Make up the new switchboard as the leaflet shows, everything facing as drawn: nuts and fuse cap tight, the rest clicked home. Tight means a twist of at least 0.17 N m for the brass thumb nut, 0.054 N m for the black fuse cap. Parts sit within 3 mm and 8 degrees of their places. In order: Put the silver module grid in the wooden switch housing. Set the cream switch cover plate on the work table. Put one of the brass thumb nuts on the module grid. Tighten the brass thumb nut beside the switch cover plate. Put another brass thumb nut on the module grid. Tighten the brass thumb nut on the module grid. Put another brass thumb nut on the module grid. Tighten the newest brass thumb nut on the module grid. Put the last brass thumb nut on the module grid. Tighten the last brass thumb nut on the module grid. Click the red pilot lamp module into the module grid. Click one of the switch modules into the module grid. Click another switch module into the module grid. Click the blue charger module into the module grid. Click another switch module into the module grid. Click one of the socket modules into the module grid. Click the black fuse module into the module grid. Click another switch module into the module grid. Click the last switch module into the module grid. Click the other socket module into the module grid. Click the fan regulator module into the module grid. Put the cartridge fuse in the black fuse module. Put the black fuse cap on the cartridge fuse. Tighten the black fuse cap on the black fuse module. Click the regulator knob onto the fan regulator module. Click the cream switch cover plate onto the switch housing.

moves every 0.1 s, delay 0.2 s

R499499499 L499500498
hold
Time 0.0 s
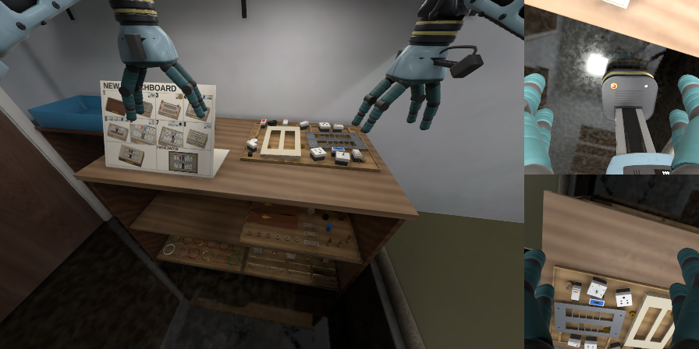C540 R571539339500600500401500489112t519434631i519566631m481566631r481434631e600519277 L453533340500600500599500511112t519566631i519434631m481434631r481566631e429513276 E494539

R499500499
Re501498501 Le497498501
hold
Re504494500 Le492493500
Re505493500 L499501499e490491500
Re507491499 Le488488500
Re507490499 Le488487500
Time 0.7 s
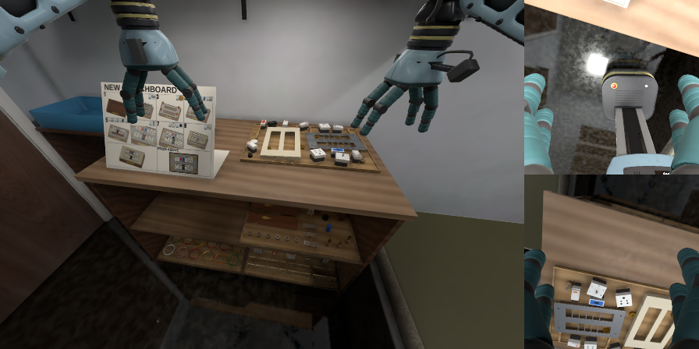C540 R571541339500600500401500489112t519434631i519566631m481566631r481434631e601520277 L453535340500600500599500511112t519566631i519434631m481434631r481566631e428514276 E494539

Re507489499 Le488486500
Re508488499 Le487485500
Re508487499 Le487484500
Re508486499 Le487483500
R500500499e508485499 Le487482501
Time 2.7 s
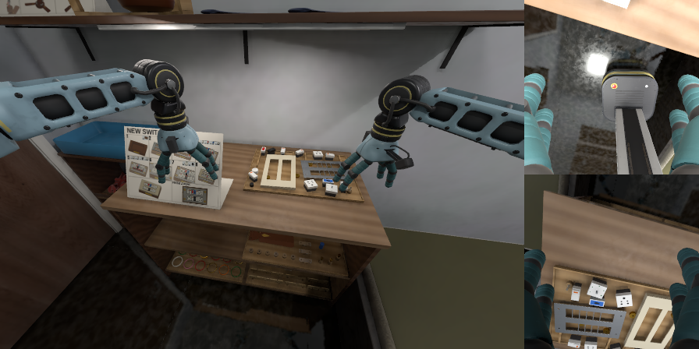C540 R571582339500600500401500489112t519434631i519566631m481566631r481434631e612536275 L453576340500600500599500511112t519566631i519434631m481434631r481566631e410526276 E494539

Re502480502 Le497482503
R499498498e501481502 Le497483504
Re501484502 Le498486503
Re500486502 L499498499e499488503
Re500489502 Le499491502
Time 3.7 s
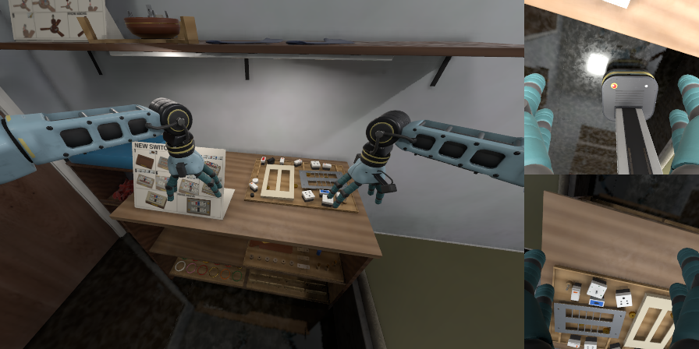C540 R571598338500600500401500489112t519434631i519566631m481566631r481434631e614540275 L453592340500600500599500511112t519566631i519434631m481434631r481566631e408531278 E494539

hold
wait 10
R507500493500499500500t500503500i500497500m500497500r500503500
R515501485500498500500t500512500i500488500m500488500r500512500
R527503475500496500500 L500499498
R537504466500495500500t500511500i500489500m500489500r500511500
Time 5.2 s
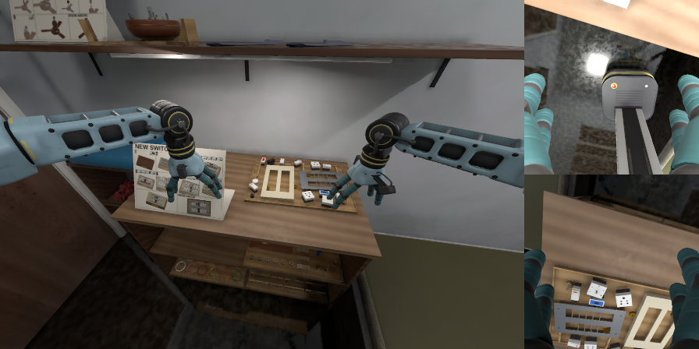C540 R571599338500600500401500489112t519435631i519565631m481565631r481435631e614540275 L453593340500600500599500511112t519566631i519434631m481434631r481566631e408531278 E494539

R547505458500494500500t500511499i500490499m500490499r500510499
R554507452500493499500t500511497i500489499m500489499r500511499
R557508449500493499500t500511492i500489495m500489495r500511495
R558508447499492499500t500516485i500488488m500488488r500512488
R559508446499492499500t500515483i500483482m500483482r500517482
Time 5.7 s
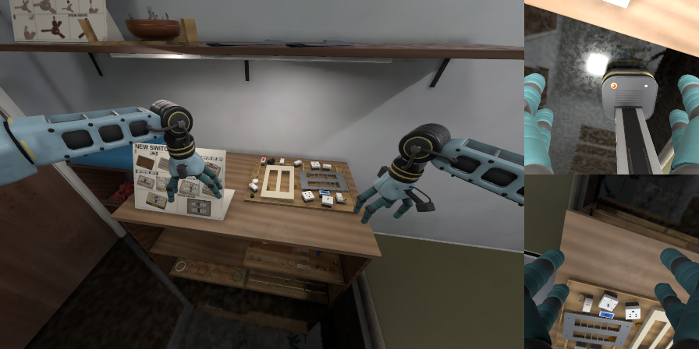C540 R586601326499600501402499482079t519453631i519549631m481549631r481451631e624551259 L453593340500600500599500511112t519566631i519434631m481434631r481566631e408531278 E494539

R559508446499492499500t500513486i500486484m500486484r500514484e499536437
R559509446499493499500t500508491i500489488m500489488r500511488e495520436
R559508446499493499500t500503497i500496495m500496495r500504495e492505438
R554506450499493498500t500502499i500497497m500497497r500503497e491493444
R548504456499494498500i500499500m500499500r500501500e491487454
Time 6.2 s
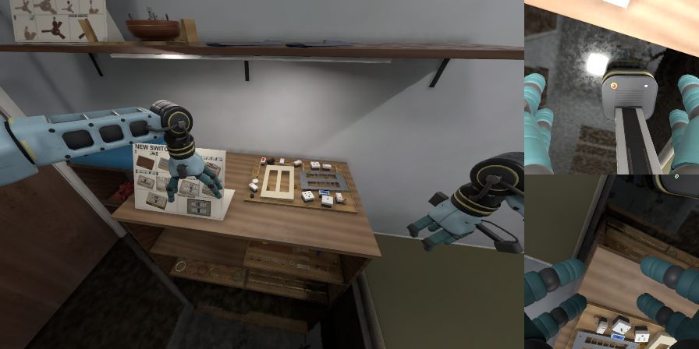C540 R611605303498600501404499470037t519474610i519528612m481528612r481472612e626569227 L453593340500600500599500511112t519566631i519434631m481434631r481566631e407531278 E494539

R538503465499495498500t500503498i500496498m500496498r500504498e492483466
R528502474t500500499i500499498m500499498r500501498e493485474
R517501484499498499500t500502499i500496498m500496498r500504498e496488485
Rt500499500i500500499m500500499r500500499
Rt500499501
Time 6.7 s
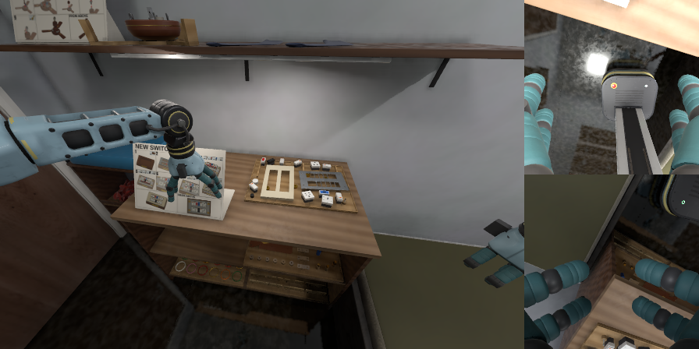C540 R627607290499600501407500464032t519476609i519525610m481525610r481475610e623566214 L453593340500600500599500511112t519566631i519434631m481434631r481566631e408531279 E494539

hold
R500499499
hold
hold
B501500502
B505499510
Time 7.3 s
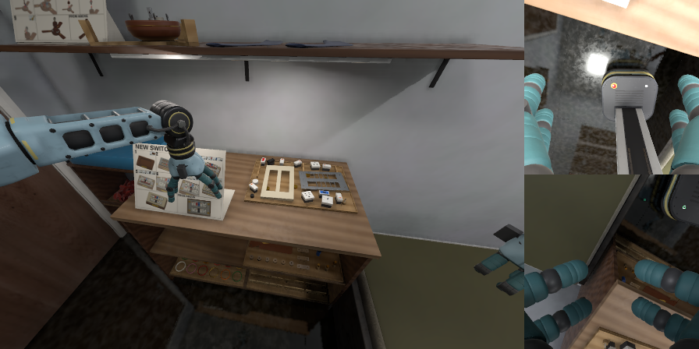C540 R629608288500600500407500463033t519475610i519525609m481525609r481475609e623564212 L453593340500600500599500511112t519566631i519434631m481434631r481566631e408531279 E494539

B510498521
B516498532
B521498542
B526497551
B530497560
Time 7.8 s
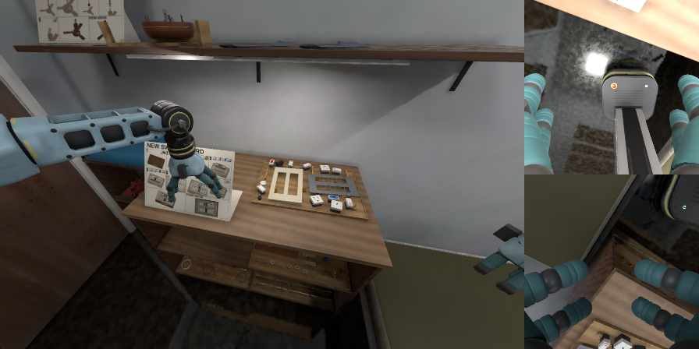C540 R629608288500600500407500463033t519475610i519525609m481525609r481475609e622564210 L453593341500600500599500511112t519566631i519434631m481434631r481566631e408531280 E494539

B534497568
B537496574
B539496579
B541497582
B542497583
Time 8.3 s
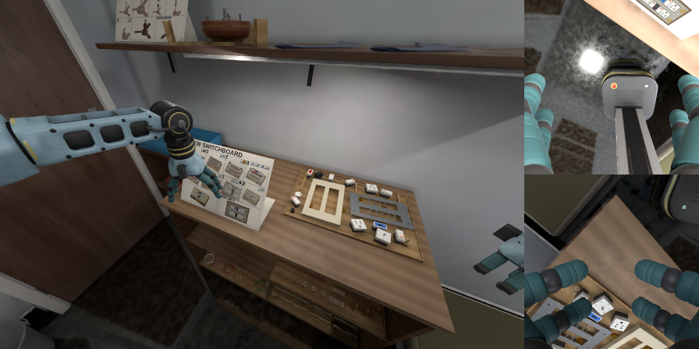C540 R629608288500600500407500463033t519475610i519525609m481525609r481475609e622564207 L453593340500600500599500511112t519566631i519434631m481434631r481566631e409531280 E494539

B542496583
B540496582
B539497579
B537497574
B534497568
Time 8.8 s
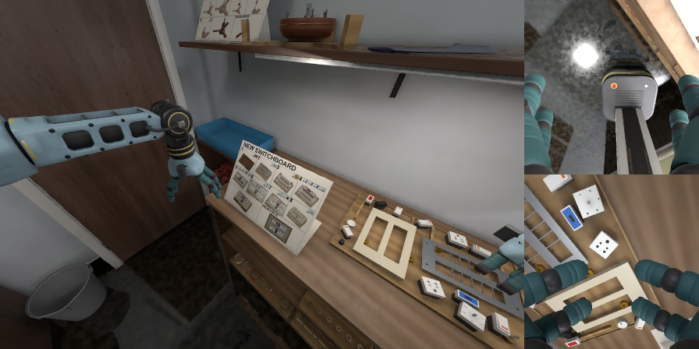C540 R629608288500600500407499463033t519475610i519525609m481525609r481475609e622564212 L453593340500600500599500511112t519566631i519434631m481434631r481566631e407531278 E494539

B530497561
B526497552
B521497543
B516498532
B511498521
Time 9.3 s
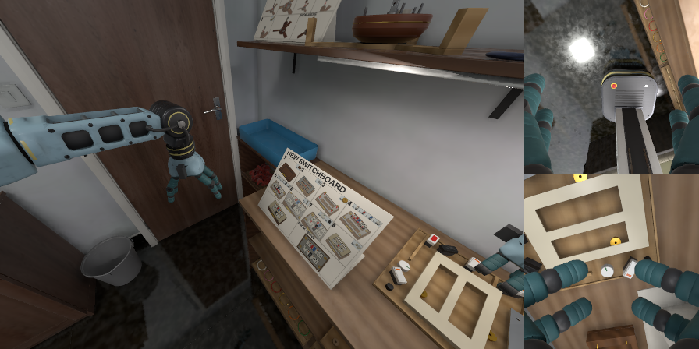C540 R629607287500600500407500463033t519475610i519525609m481525609r481475609e623564208 L453593340500600500599500511112t519566631i519434631m481434631r481566631e408531278 E494539

B505499510
hold
hold
hold
hold
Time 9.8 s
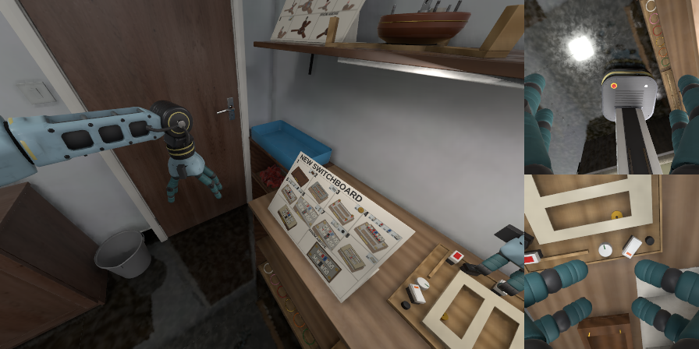C540 R629607287500600500407500463033t519475610i519525609m481525609r481475609e622564212 L453593340500600500599500511112t519566631i519434631m481434631r481566631e407531278 E494539

hold
R508502494500499500500
R518504486500498500500
R533508476500496500500
R545511469500495500500e491504481
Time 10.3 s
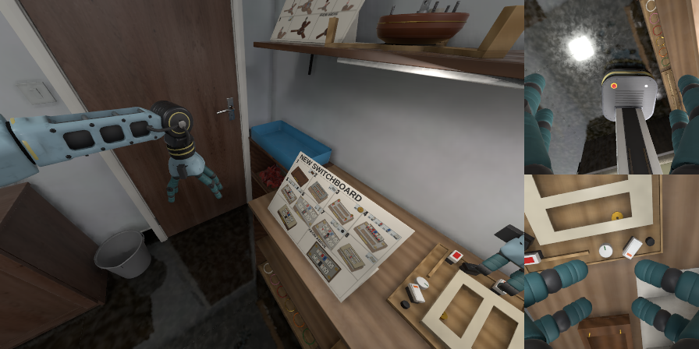C540 R630608287500600500407500463033t519475610i519525609m481525609r481475609e623564212 L453593340500600500599500511112t519566631i519434631m481434631r481566631e408531278 E494539

R555514462500494499500
R561516456500493499500
R564517450500492499500
R564518445500492499500e491502485
R562518441500492499500e493503489
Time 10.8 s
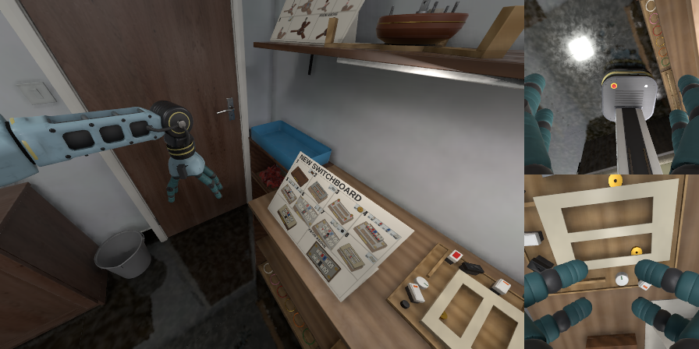C540 R650613274499600500410499456033t519475610i519525609m481525609r481475609e619564205 L453593340500600500599500511112t519566631i519434631m481434631r481566631e407531279 E494539

R560518439500492498500e495503492
R556518436500492498500e497503495
R553518435500492498500e500502499
R546519439500493498500e502502502
R538522448499494498500e501504504
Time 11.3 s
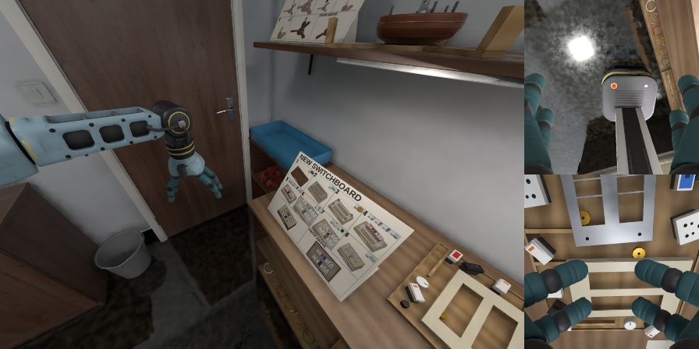C540 R674620252499600501416499446033t519475610i519525609m481525609r481475609e617565201 L453593340500600500599500511112t519566631i519434631m481434631r481566631e407531279 E494539

R525524464499496498500
R513525480
R505518491
R501510497
hold
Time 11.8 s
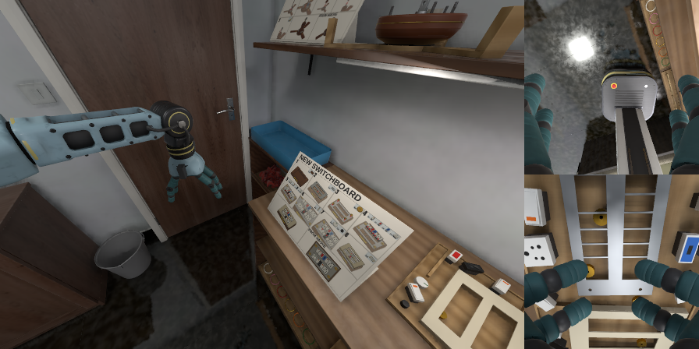C540 R686631235499600500420500441033t519475610i519525609m481525609r481475609e617568203 L453593340500600500599500511112t519566631i519434631m481434631r481566631e407531279 E494539

hold
hold
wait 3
R498499498
hold
hold
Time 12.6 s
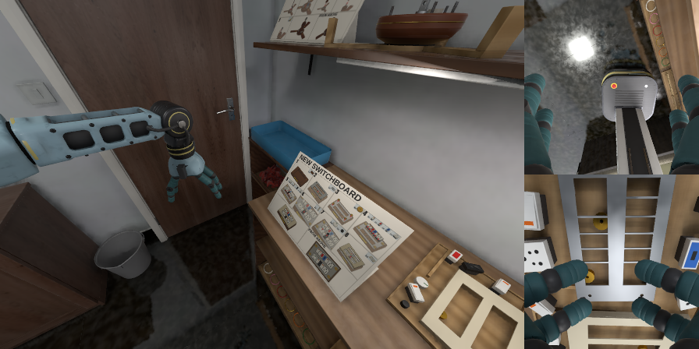C540 R686632235500600500420500441033t519475610i519525609m481525609r481475609e617568203 L453593340500600500599500511112t519566631i519434631m481434631r481566631e407531279 E494539

hold
hold
R498509499
R497521500
R495535500501499501500
R495543501e498518506
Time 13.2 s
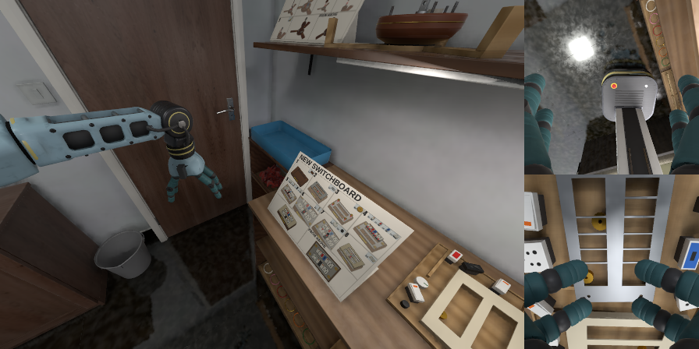C540 R686633235500600500420500441033t519475610i519525609m481525609r481475609e617568202 L453593340500600500599500511112t519566631i519434631m481434631r481566631e407531279 E494539

R495541501e499519507
R496534500
R496521500
hold
R498503499
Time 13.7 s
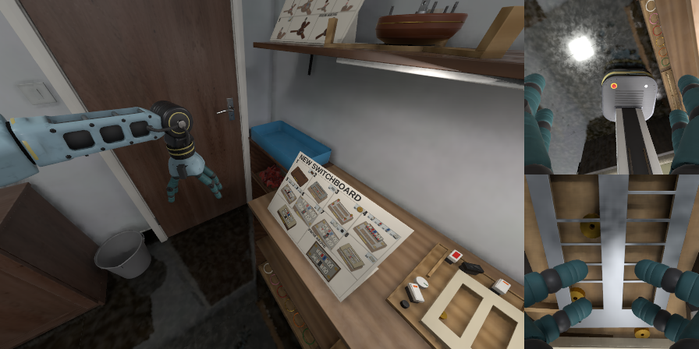C540 R684648236499600501420500440033t519475610i519525609m481525609r481475609e617574205 L453593340500600500599500511112t519566631i519434631m481434631r481566631e407531279 E494539

hold
hold
hold
R500509499
R500517499500500499500
R500521499
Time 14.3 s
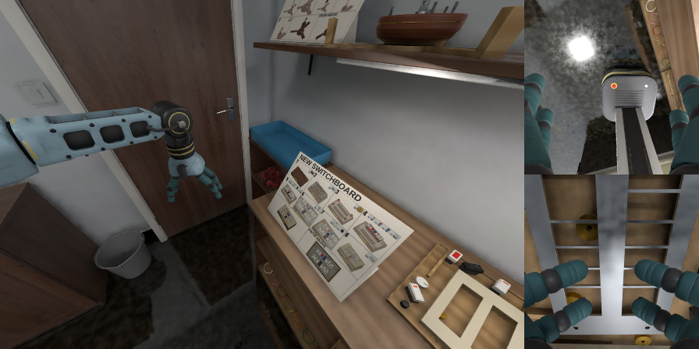C540 R684650236499600500420500440033t519475610i519525609m481525609r481475609e617575205 L453593340500600500599500511112t519566631i519434631m481434631r481566631e407531279 E494539

R500519499
R500515500
R499511499
R499508499
hold
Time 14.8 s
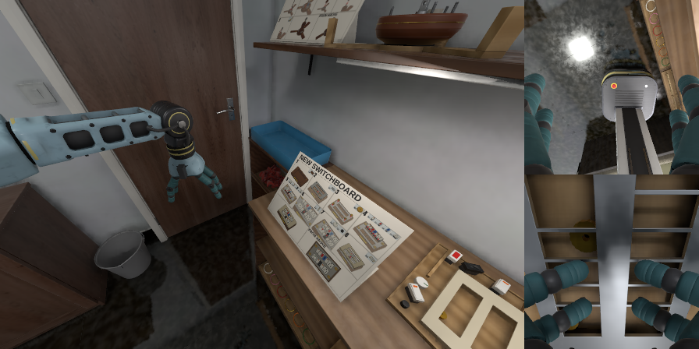C540 R685657236500600500420500440033t519476609i519524609m481525609r481475609e617578207 L453593340500600500599500511112t519566631i519434631m481434631r481566631e408531279 E494539

Ri500501502
Ri500502502
Rt500498502i500502503
hold
Rt500505501i500496502m500495500r500505500
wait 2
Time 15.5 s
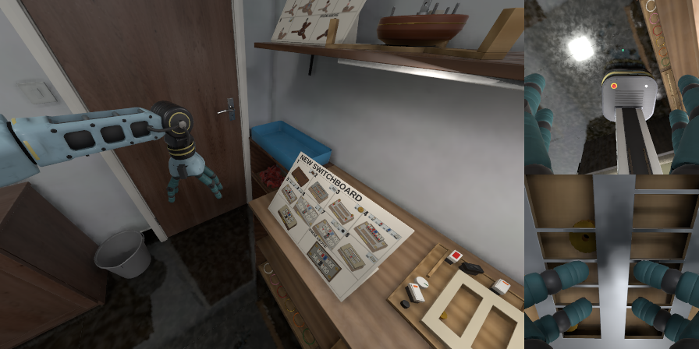C540 R685657236501600500420501440031t519476608i519524608m481525609r481476609e618578208 L453593340500600500599500511112t519566631i519434631m481434631r481566631e409531279 E494539

Rt500504502i500496502m500495500r500505500
Rt500504502i500497502m500495500r500505500
Ri500497502m500495500r500505500
Rt500503502i500497502m500500499r500505500
Rt500503502i500502502m500501500r500505500
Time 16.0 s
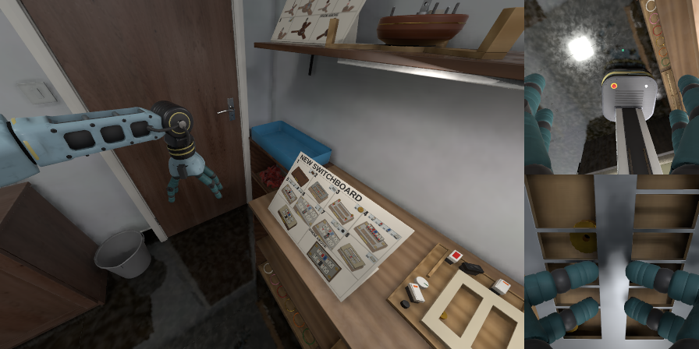C540 R685657236501600500420501440017t519484608i519517607m481518609r481482609e618578208 L453593340500600500599500511112t519566631i519434631m481434631r481566631e408531279 E494539

Rt500504502r500505500
Rt500500501i500499500m500498499r500502498
Rt500500499i500496500m500494498r500504497
Ri500495499r500503497
Ri500496500m500496498
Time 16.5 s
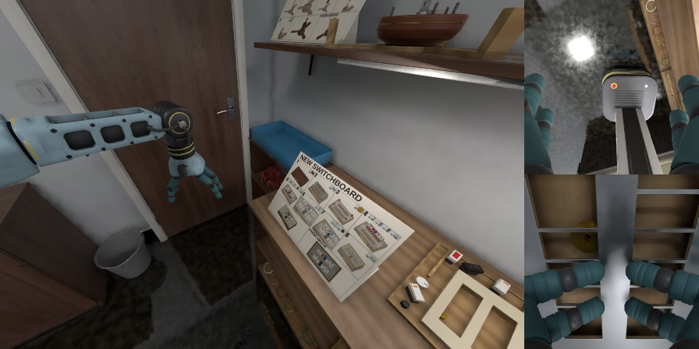C540 R685657236501600500420501440014t519487608i519518607m481518609r481486609e618578208 L453593340500600500599500511112t519566631i519434631m481434631r481566631e408531279 E494539

Rt500502500
hold
Rt500503499i500496499m500496498r500505497
hold
Ri500494498m500494497r500506497
hold
R499502499t500504498i500493497m500493496r500507496
R499497499
R499487499t500505498i500492497m500491496r500509495
R499476500m500490495
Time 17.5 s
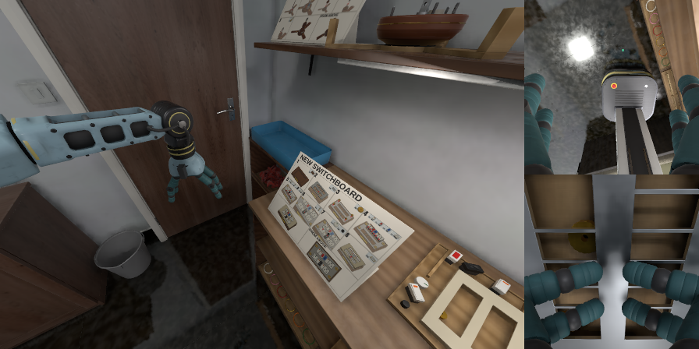C540 R685657236501600500420501440011t518486607i519513606m481517608r481486608e618578208 L453593340500600500599500511112t519566631i519434631m481434631r481566631e408531279 E494539

R496463503i500497499m500489493r500510493e497487488
R492458508e496486487
R491467511
R493481508
hold
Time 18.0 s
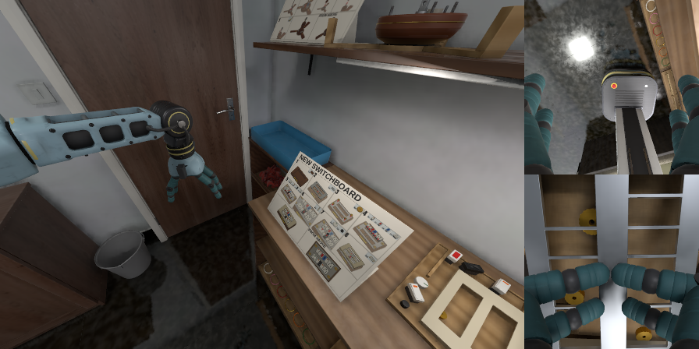C540 R683647237501600500420501440000t518491605i519508604m481516609r481486609e616574204 L453593340500600500599500511112t519566631i519434631m481434631r481566631e407531279 E494539

hold
hold
R499498499
R499499499
R499499499
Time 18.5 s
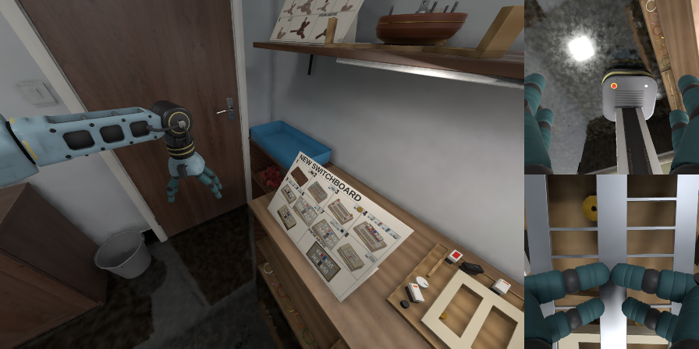C540 R682644239500600500420500440000t518491605i519507604m481516609r481486609e616572203 L453593340500600500599500511112t519566631i519434631m481434631r481566631e407531279 E494539

hold
hold
hold
hold
hold
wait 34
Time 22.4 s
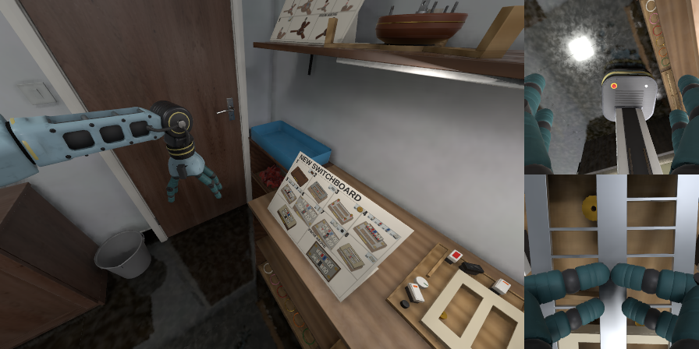C540 R682644239500600500420500440000t518491605i519507604m481516609r481486609e616573203 L453593340500600500599500511112t519566631i519434631m481434631r481566631e407531279 E494539

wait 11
R500504497
R501509496
R502514495
R502516495
R502516494
R502516494
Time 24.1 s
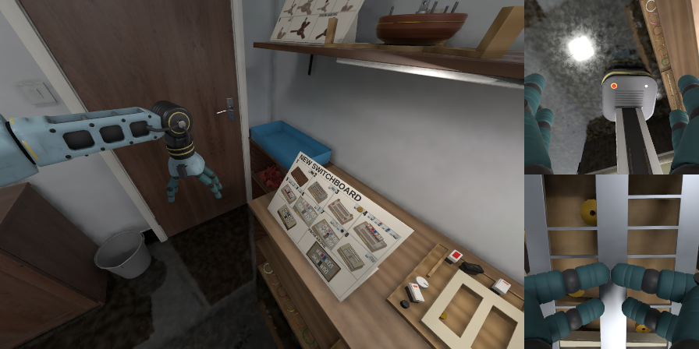C540 R683647238500600500420500440000t518491605i519507604m481516609r481486609e616573204 L453593340500600500599500511112t519566631i519434631m481434631r481566631e407531279 E494539

R502515494
R502514494
R501512496
R501509496
R500506497t500504499i500497499m500493497r500507497
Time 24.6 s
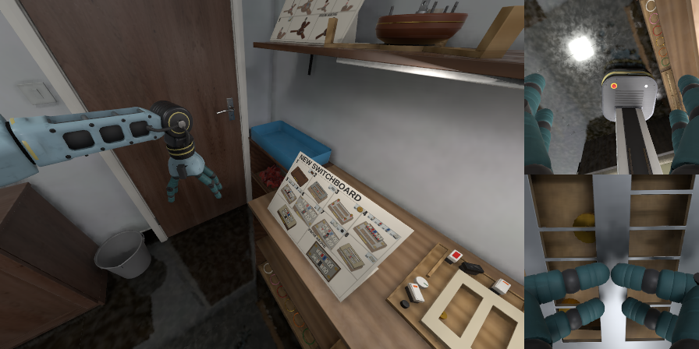C540 R684654236500600500420500440000t518491605i519507604m481514608r481488607e617576206 L453593340500600500599500511112t519566631i519434631m481434631r481566631e407531279 E494539

R500505498i500496499
R500503498t500501504i500500506m500500506r500500506
Rt500501504i500500506m500500505r500500505
Rt500502503i500499505m500499504r500501504
R499499499t500503501i500497502m500496502
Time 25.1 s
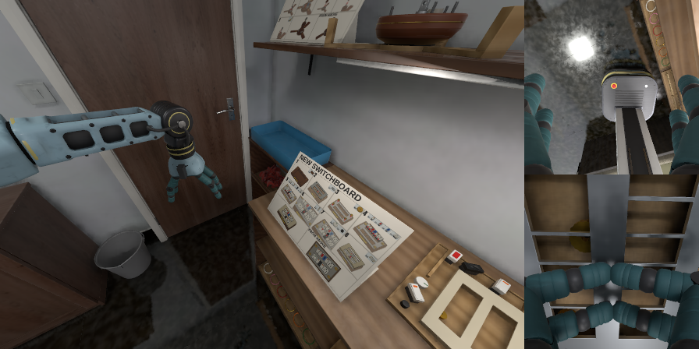C540 R684657236500600500420500440000t518493607i519507606m481508606r481494606e617577207 L453593340500600500599500511112t519566631i519434631m481434631r481566631e407531279 E494539

Rt500502499i500497498m500496498r500504498
Rt500505496i500492494m500492494r500508494
Rt500503497i500495495m500495495r500506495
Rt500494499i500505498m500504498r500496498
Rt500485501i500516501m500515501r500484501
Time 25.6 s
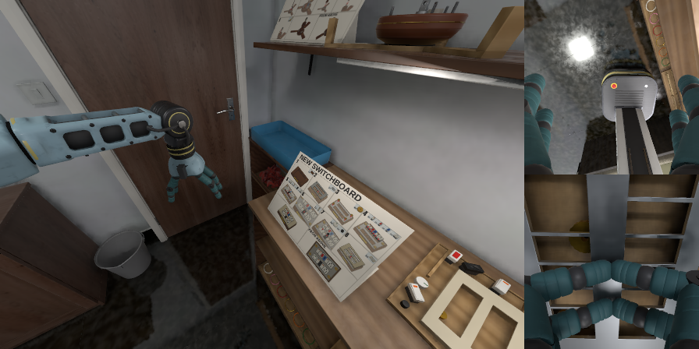C540 R684657235500600500420500440000t518494609i519506608m481506609r481495609e617577207 L453593340500600500599500511112t519566631i519434631m481434631r481566631e408531279 E494539

Rt500482501i500518502m500518501r500481501
Ri500516502
Rt500490500
Rt500494500i500504500r500496500
hold
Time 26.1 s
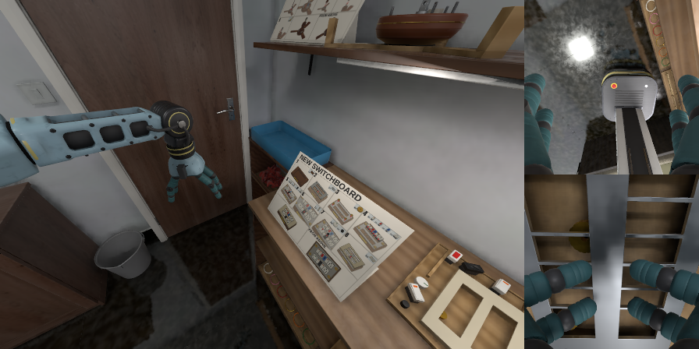C540 R684656235500600500420500440029t518477609i519522610m481523610r481478610e617577207 L453593340500600500599500511112t519566631i519434631m481434631r481566631e408531279 E494539

Rt500496501i500501500
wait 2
R500494499
R500488497
R502481494t500498500e499495495
R503478492500501500500t501500500
R503483492t500501500
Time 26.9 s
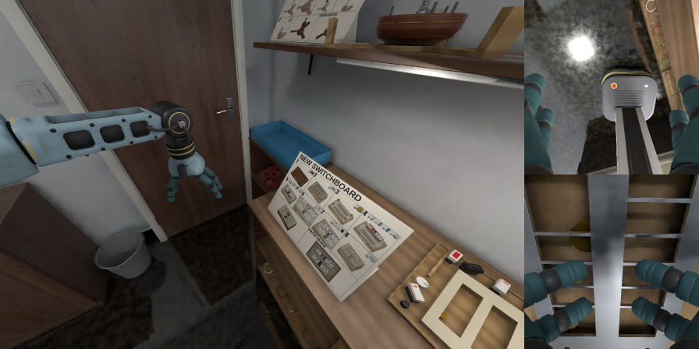C540 R684655235500600500420500440034t518474610i519525609m481525610r481475610e617576207 L453593340500600500599500511112t519566631i519434631m481434631r481566631e407531279 E494539

R501490495
hold
hold
hold
hold
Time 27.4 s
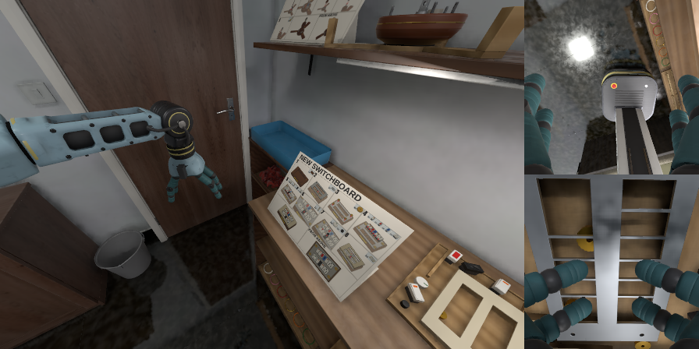C540 R685650233500600500420500441033t518475610i519525609m481525610r481475610e617575205 L453593340500600500599500511112t519566631i519434631m481434631r481566631e407531279 E494539

R501506501500501500500
R502514504
R502518504500502500500
R501517503
R500513501
R499509499
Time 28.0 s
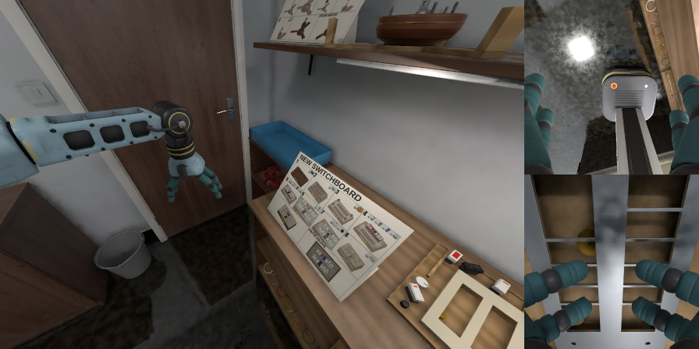C540 R686654234500600500419500442033t518475610i519525609m481525610r481475610e618576207 L453593340500600500599500511112t519566631i519434631m481434631r481566631e407531279 E494539

hold
R499502499
hold
hold
Rt500504500i500495500m500495500r500505500
hold
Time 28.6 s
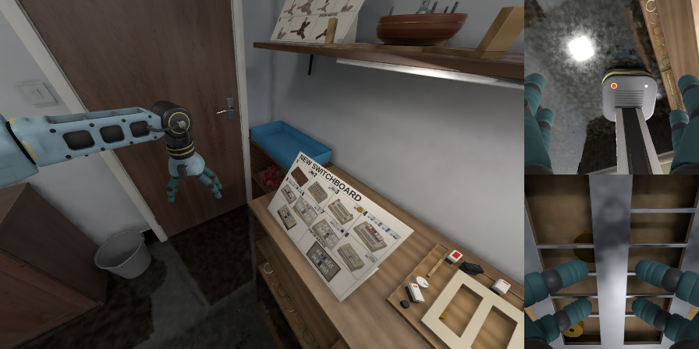C540 R686657235500600500418500442033t518475610i519525609m481525610r481475609e618578209 L453593340500600500599500511112t519566631i519434631m481434631r481566631e407531279 E494539

Rt500506500r500505500
Rt500506500i500495500m500495500r500505500
Rt500506500i500495500m500495500r500505500
Rt500506500i500495500m500495500r500505500
Ri500495500m500495500r500505500
Rt500500499i500499500m500500499r500505500
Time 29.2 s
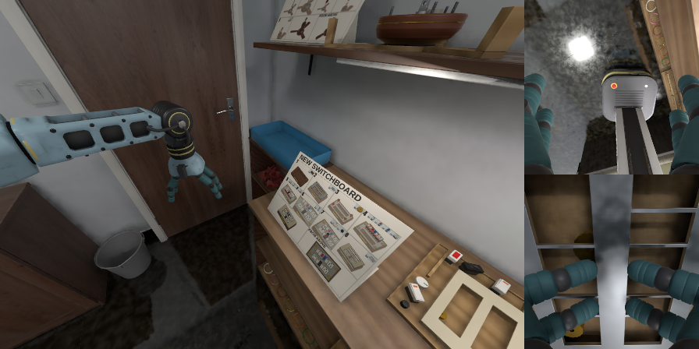C540 R686657235500600500418500442018t518484610i519518609m481517609r481483609e618578209 L453593340500600500599500511112t519566631i519434631m481434631r481566631e407531279 E494539

Ri500501500m500501500r500505500
R499501499t500503498i500497498m500497498r500503498
Rt500506497i500492495m500492496r500506495
Rt500508495i500488492m500488492r500510492
Rt500508495i500487492m500487492r500511492
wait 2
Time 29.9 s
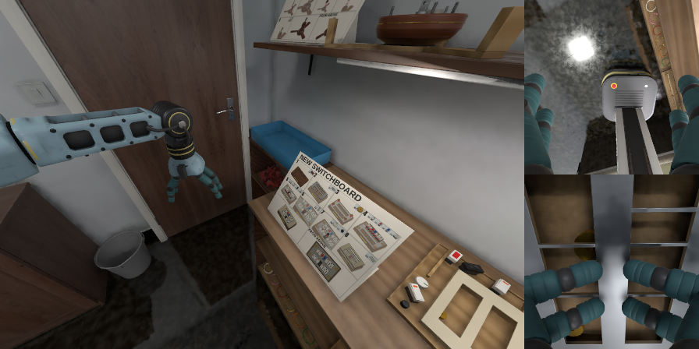C540 R686657235500600500419500442014t519486609i519516609m481516609r481486609e618578209 L453593340500600500599500511112t519566631i519434631m481434631r481566631e408531279 E494539

hold
R499497499
R499492499
R499484499
R498475500
R495467504e498489489
R492463510
R489470516
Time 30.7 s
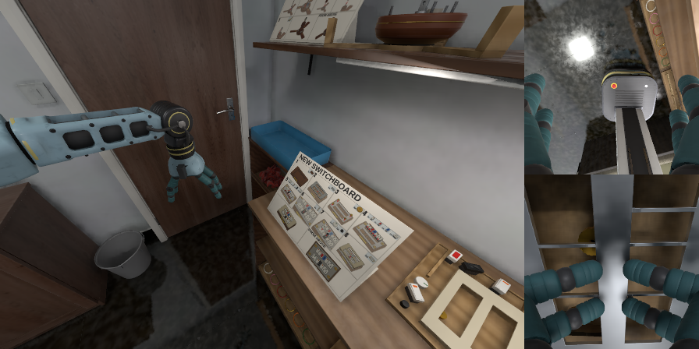C540 R686652235500600500418500442014t519486609i519516610m481516610r481486609e617576207 L453593340500600500599500511112t519566631i519434631m481434631r481566631e407531279 E494539

R488480518
R490490514
hold
hold
hold
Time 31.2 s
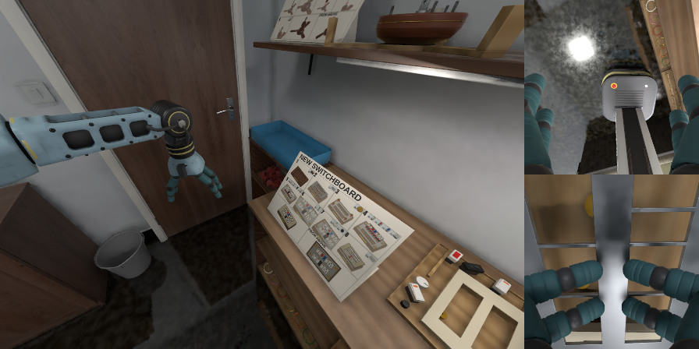C540 R682643241500600500418500442014t519486609i519516610m481516610r481486609e617571204 L453593340500600500599500511112t519566631i519434631m481434631r481566631e407531279 E494539

hold
B502502498
B510507493
B521514485
B531522477
R496497503 B540528470
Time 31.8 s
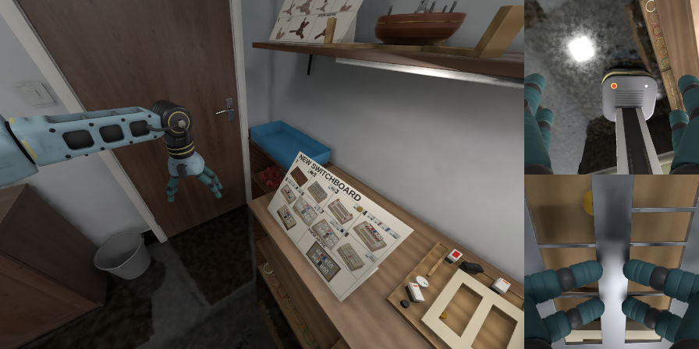C539 R682643241500600500418500442014t519486609i519516610m481516610r481486609e616572205 L452592341500600500599500511112t519566631i519434631m481434631r481566631e406531280 E494539

B548533466
B553536462
B555538460
B554537460
B551535463
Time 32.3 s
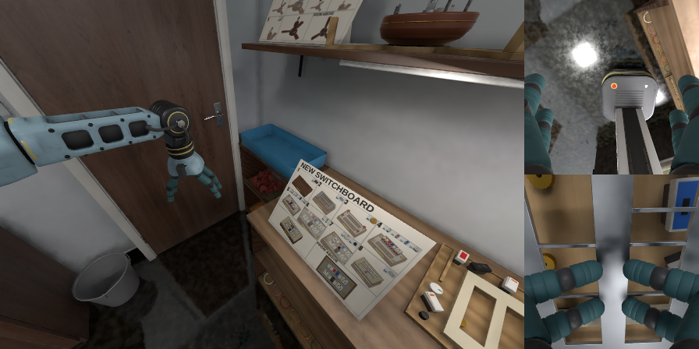C540 R682643241500600500418500442014t519486609i519516610m481516610r481486609e617571204 L453593340500600500599500511112t519566631i519434631m481434631r481566631e407531279 E494539

B546531467
B539526472
B529520478
Ri500487490m500487490 B518513486
hold
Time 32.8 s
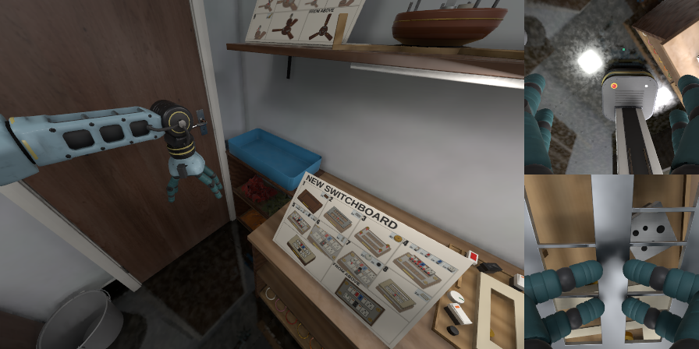C540 R682643240500600500418500442014t519486609i519516610m481516610r481486609e617571203 L453593340500600500599500511112t519566631i519434631m481434631r481566631e408531279 E494539

hold
hold
hold
hold
hold
